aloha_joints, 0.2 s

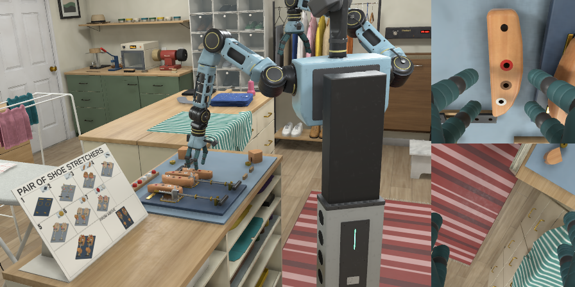R joints 134 -14 -120 35 147 -105 -45, 471 61 1374, 0 0 -100, 0 100 0, 112, tips 19 -66 131, 19 66 131, -19 66 131, -19 -66 131. L joints -41 144 -44 117 -102 -7 -159, 249 548 952, 8 13 -99, -88 48 -1, 46, tips 19 31 131, 19 -31 131, -19 -31 131, -19 31 131. Torso joints 828. Base. Camera -1503 590 1605, 95 -7 -31, -9 -99 -5
[-0.716, 2.514, -0.769, 2.050, -1.785, -0.116, -2.783, 0.41, 0.019, 0.031, 0.131, 0.019, -0.031, 0.131, -0.019, -0.031, 0.131, -0.019, 0.031, 0.131, 2.337, -0.236, -2.097, 0.617, 2.561, -1.831, -0.790, 1.00, 0.019, -0.066, 0.131, 0.019, 0.066, 0.131, -0.019, 0.066, 0.131, -0.019, -0.066, 0.131, 0.828, 0.000, 0.000, 0.000]

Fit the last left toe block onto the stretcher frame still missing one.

[-0.807, 2.580, -0.774, 2.015, -1.994, -0.244, -2.520, 0.41, 0.019, 0.031, 0.131, 0.019, -0.032, 0.131, -0.019, -0.031, 0.131, -0.019, 0.031, 0.131, 2.341, -0.235, -2.095, 0.624, 2.563, -1.830, -0.785, 1.00, 0.019, -0.066, 0.131, 0.019, 0.066, 0.131, -0.019, 0.066, 0.131, -0.019, -0.066, 0.131, 0.828, 0.000, 0.000, 0.000]
